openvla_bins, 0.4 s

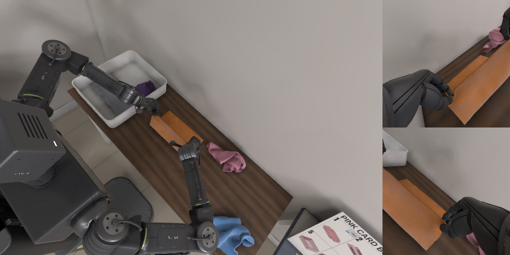R -13 92 975, -27 35 89, 58 -68 45, 0, tips 13 35 103, 18 46 105, 4 46 105, -11 42 102, -24 43 92. L -195 -72 1030, 1 64 77, -80 47 -37, 0, tips 12 -35 103, 19 -47 105, 3 -47 104, -10 -42 102, -23 -44 91. Base. Camera 1828, 13 -45 -89

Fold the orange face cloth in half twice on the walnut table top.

145 116 146 99 108 153 0 128 128 128 128 128 128 128 128 128 128 128 128 128 128 128 145 115 146 93 97 111 1 128 128 128 128 128 128 128 128 128 128 128 128 128 128 128 128 128 128
